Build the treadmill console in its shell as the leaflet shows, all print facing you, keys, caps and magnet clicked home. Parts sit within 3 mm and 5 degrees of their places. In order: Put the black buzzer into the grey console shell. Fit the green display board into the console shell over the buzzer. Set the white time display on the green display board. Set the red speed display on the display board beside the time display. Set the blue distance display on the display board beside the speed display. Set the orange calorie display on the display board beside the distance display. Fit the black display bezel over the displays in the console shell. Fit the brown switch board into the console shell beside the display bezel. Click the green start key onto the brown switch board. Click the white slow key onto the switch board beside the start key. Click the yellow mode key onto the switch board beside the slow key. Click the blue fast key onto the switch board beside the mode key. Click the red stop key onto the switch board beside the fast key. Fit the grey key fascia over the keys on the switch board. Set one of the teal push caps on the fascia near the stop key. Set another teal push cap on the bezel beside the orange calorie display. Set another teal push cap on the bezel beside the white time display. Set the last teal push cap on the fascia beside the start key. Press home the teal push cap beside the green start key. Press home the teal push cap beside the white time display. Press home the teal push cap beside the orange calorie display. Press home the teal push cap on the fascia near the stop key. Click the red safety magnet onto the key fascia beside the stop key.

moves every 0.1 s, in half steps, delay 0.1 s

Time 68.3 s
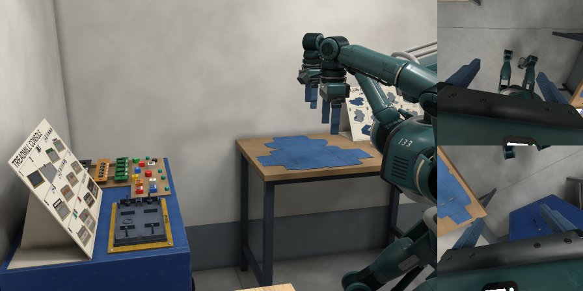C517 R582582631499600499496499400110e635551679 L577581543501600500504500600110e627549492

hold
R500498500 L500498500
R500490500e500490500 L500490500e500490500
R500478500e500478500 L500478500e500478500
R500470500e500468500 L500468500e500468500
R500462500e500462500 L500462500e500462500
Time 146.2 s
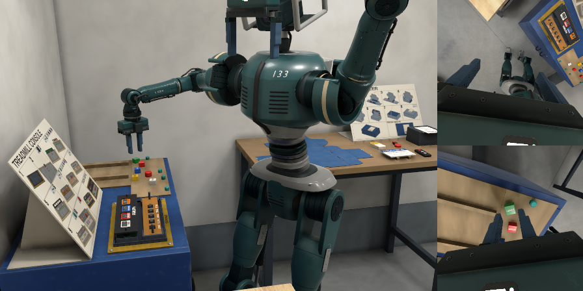C517 R416632653500600498576501565032e480569694 L519526493501600500429500570110e590494496

R500536500500502500500
R500540500
R500536500e496508498
R500522500
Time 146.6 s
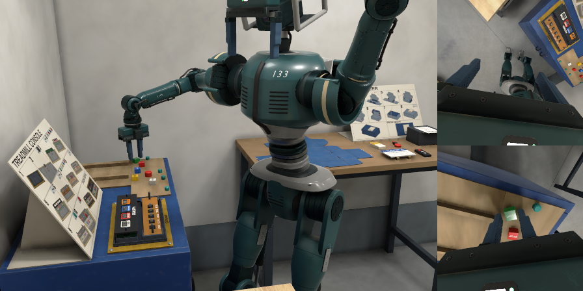C517 R416639652500600499576501565032e478569694 L519526493501600500429500570110e590494496

hold
hold
hold
R500500500500500500469
hold
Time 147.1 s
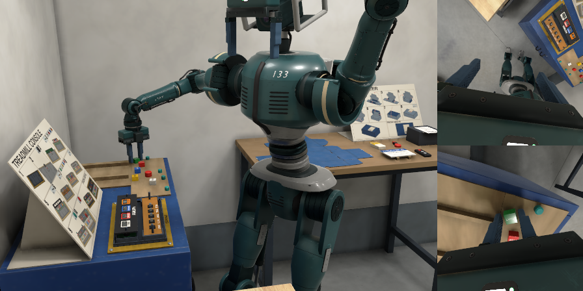C517 R416641652500600498576501565031e478570694 L519526493501600500429500570110e590494496

hold
hold
hold
hold
R500484500
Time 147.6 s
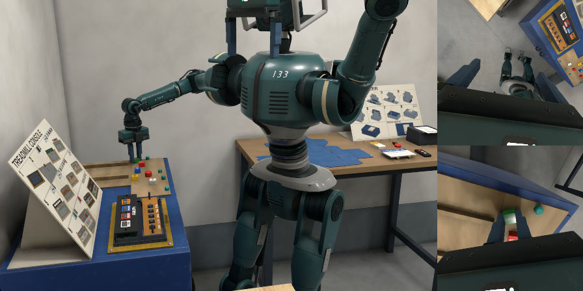C517 R416641652500600498576501565021e478570694 L519526493501600500429500570110e590494496

R500458500
R503442486500490500500
R509436466500472500500e494496499
R515448441500452500500e479496492
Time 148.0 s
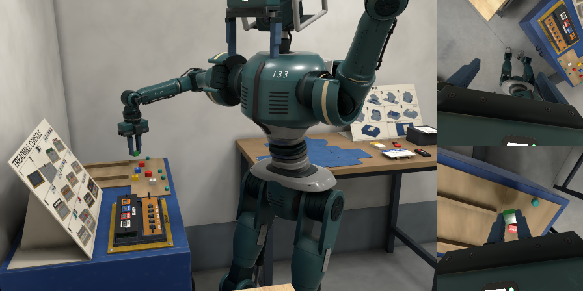C517 R417631650500600498572501569021e479569694 L519526493501600500429500570110e590494496

R519476420500434500500e464492487
R520496407500424500500e452486483
R523502404500422500500e443484476
R524502405500422500500e440484471
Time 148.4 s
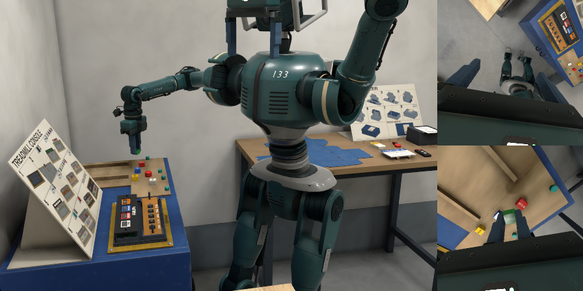C517 R421626633500600499529501596021e472567691 L519526493501600500429500570110e590494496

R522500406500422500500
R522500406497422499500
R524502405499424498500
R524500405500424500500
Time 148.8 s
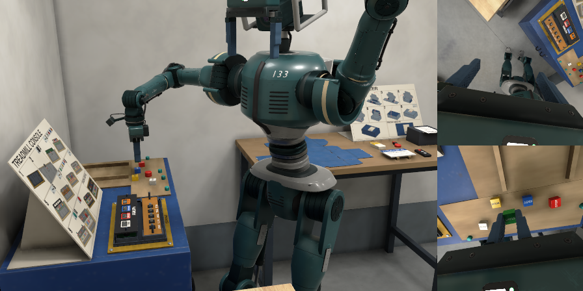C517 R427626612500600499470501595021e457562683 L519526493501600500429500570110e590494496

R524500405498422501500
R522500406497422499500
R524500405499420498500
R524500405500422500500e443476408
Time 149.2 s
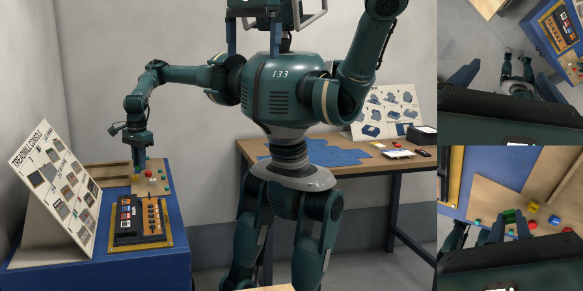C517 R432626591500600499420501561021e441556667 L519526493501600500429500570110e590494496

R522498406498424501500e453474405
R524498405498422501500e459476400
R523500408500424500500e468484400
R523502408500424500500e476488397
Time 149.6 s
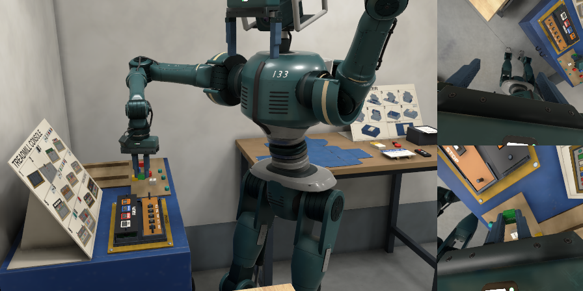C517 R438626570500600499400500505021e430551645 L519526493501600500429500570110e590494496

R524500405500422500500e483494397
R524498405498422501500e491496402
R524500410498422501500e499500407
R523500408500422500500e506496407
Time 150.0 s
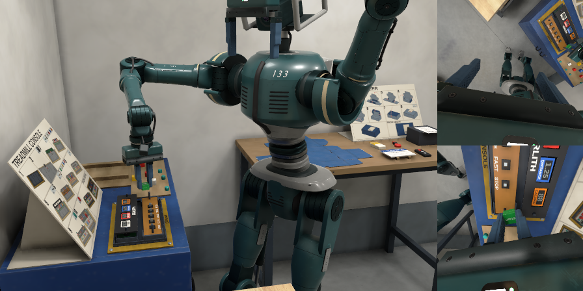C517 R443626549500600499415499448021e427549622 L519526493501600500429500570110e590494496

R523502408500422500500
R522498406500422500500
R523498408500422500500
R523500408498422501500
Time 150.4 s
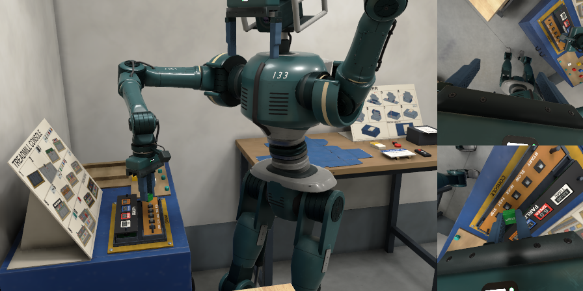C517 R449626529500600500459500409021e429550601 L519526493501600500429500570110e590495496

R523502408498422501500
R520510419500432500500
R515526444500452500500
R507528470497474499500
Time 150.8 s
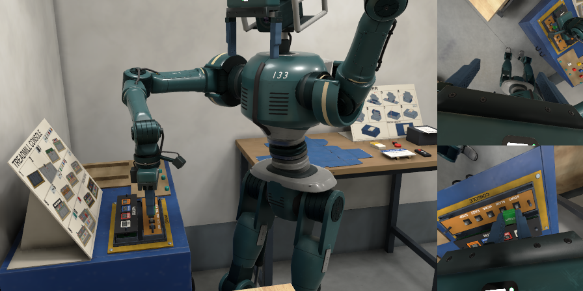C517 R454628510500600500511500401021e437554583 L519526493501600500429500570110e590495496

R501514490498490501500
R500502500500498500500
hold
hold
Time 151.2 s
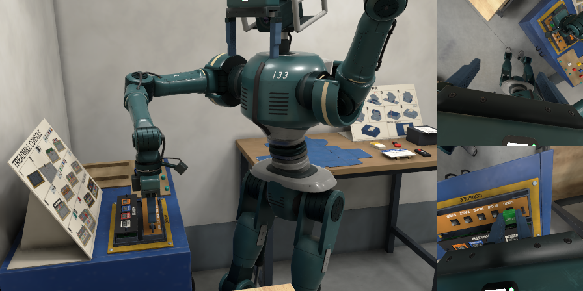C517 R455630508500600499519499402021e439556579 L519526493501600500429500570110e590495496

R498508501
R497516502
R498518501
R500516500
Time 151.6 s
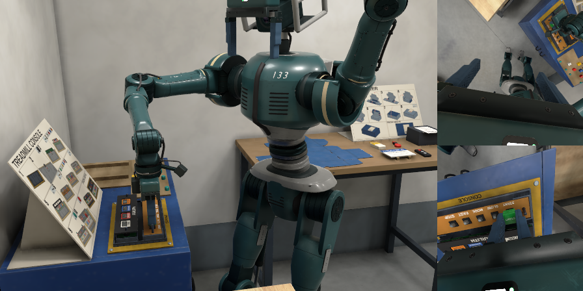C517 R454633508500600499519499402021e439557579 L519526493501600500429500570110e590495496

R500520500
R500522500
R500520500
hold
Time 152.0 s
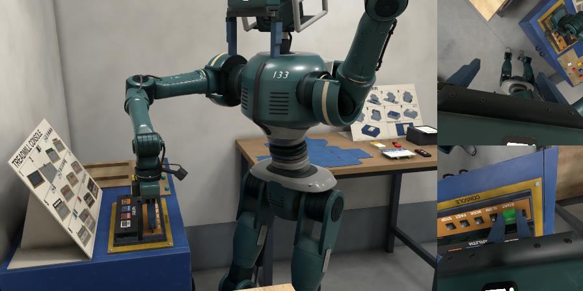C517 R454635508500600499519499402021e439559579 L519526493500600500429500570110e590495496

R500512500
R500506500
R500504500
hold
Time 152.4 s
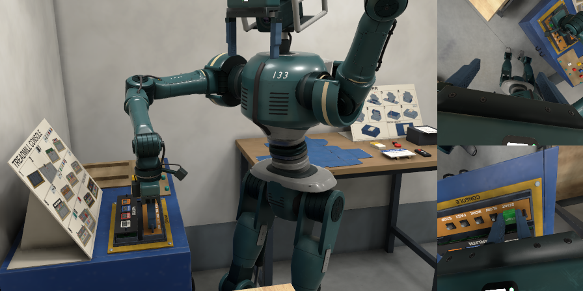C517 R454635508500600499519499402021e439559579 L519526493501600500429500570110e590495496

hold
R500504500500500500510
R500504500500500500508
hold
hold
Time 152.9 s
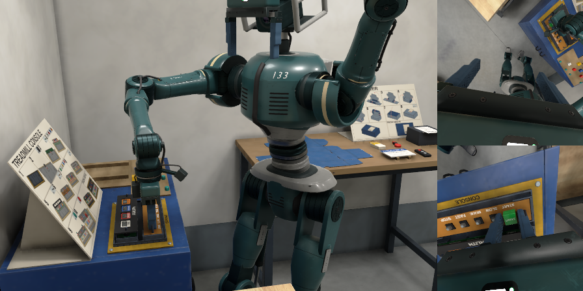C517 R454635508500600499519499402029e439559579 L519526493501600500429500570110e590495496

R501486502
R499460506500502500500
R494452528500516500500
R489466566500538500500e469464559
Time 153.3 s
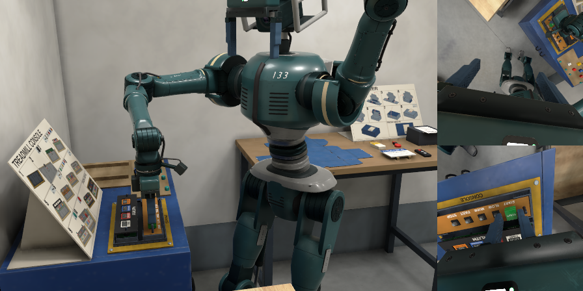C517 R454630509500600499517499401029e438557580 L519526493501600500429500570110e590495496

R488484595499554498500
R486496607499560498500
R486502610502560499500
R485502606502560499500
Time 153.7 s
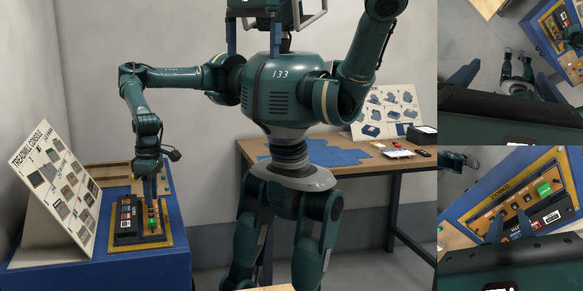C517 R451627530500600499477499403029e431551597 L519526493501600500429500570110e590494496

R485502608502562499500
R486502607502560499500e493492603
R486502607502560499500
R485502608500560500500
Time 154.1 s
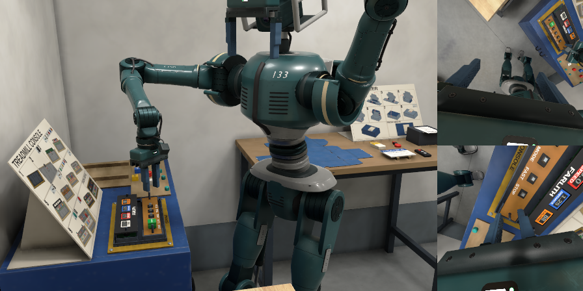C517 R447627554500600499435500424029e427549620 L519526493501600500429500570110e590494496

R485502608503560501500
R485502608503560501500
R486502607502560499500
R485502608502560499500
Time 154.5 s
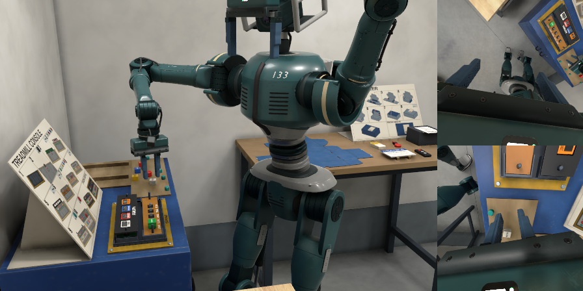C517 R444628578500600499408500461029e431552647 L519526493501600500429500570110e590495496

R487508593502552499500
R491522565501536502500
R496524535501520502500
R498512513
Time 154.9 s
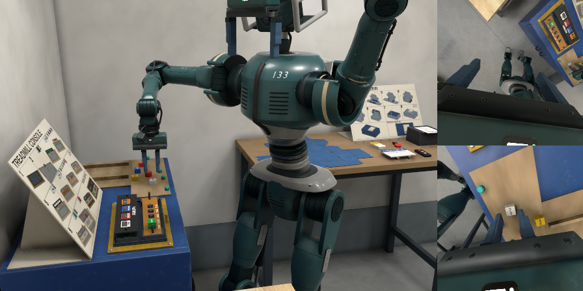C517 R442631595500600499400500494029e442557668 L519526493501600500429500570110e590495496

hold
hold
R500520500502500499503
R500538500
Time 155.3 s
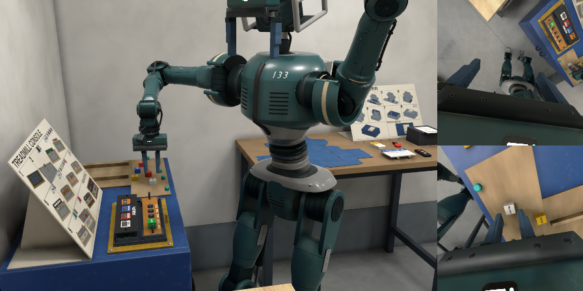C517 R441632596500600499400500496029e443558670 L519526493501600500429500570110e590495496

R499542498
R502536499
R500520500
R500506500
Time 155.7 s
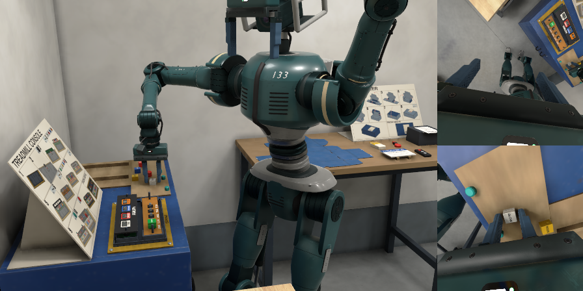C517 R442640596501600500400501496032e441558667 L519526493501600500429500570110e590494496

hold
hold
R500500500500500500468
hold
hold
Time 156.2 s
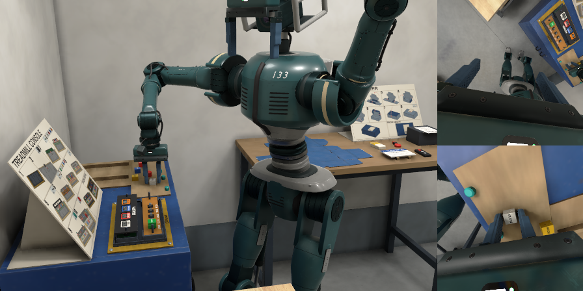C517 R442641596500600500400500496026e441559666 L519526493501600500429500570110e590494496

hold
R500496500
R500474500
R500450496
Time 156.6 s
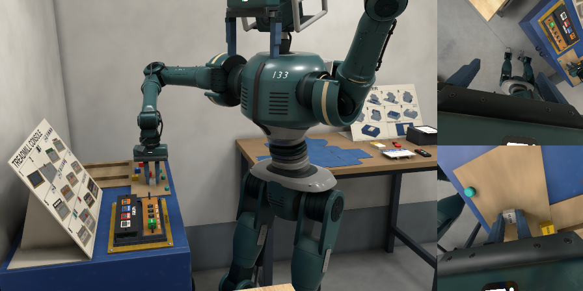C517 R442640596501600500400501496022e441559666 L519526493501600500429500570110e590494496

R502438477
R505438455500498500500
R507460425500496500500e454472422
R513488403500494500500
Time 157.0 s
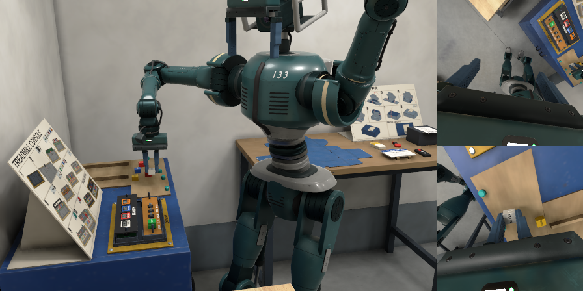C517 R442628591500600500400500495022e439557665 L519526493501600500429500570110e590494496

R515500394500494500500
R515502392499494498500
R514500393497494499500
R513500396498494501500
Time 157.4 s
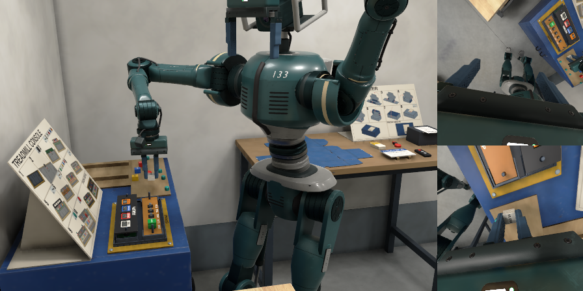C517 R445626569501600500400501491022e429551639 L519526493501600500429500570110e590494496

R513500396498496501500
R514500397498496501500e502498393
R515500394500494500500e511496392
R513502396499494498500
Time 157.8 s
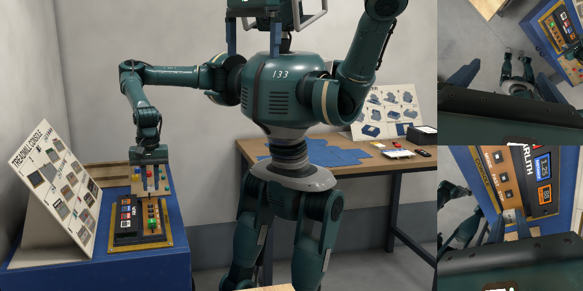C517 R449626545500600500401500487022e427551614 L519526493501600500429500570110e590494496

R513500396498494501500
R513502400498494501500
R510516425
R505532455498498501500
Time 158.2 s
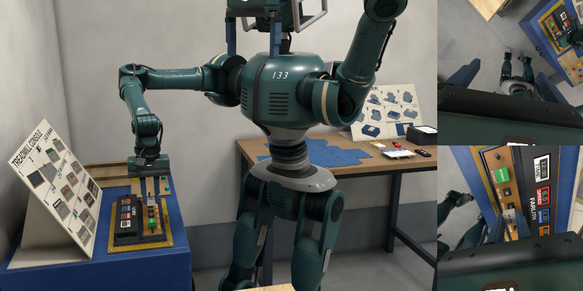C517 R452626522500600500402500482022e432552592 L519526493501600500429500570110e590495496

R499524479498498501500
R500508496
hold
hold
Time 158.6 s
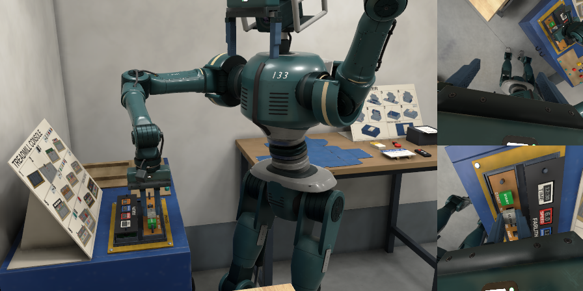C517 R453631516500600500402500481022e435555586 L519526493501600500429500570110e590495496

R498508501
R497514502
R498516501
R498516501
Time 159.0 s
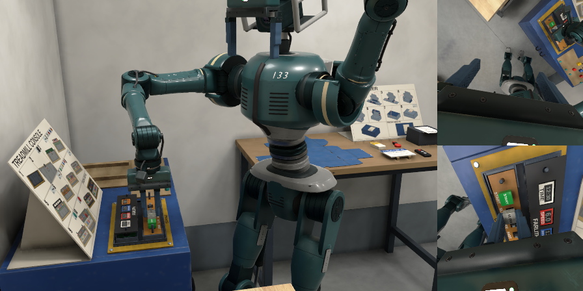C517 R453632516500600500402500481022e435556586 L519526493501600500429500570110e590495496

R500520500
R500522500
hold
hold
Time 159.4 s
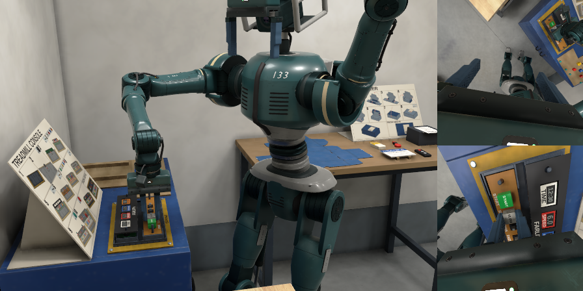C517 R452635516500600500402500481022e435558586 L519526493500600500429500570110e590495496

R500512500
R500504500
hold
hold
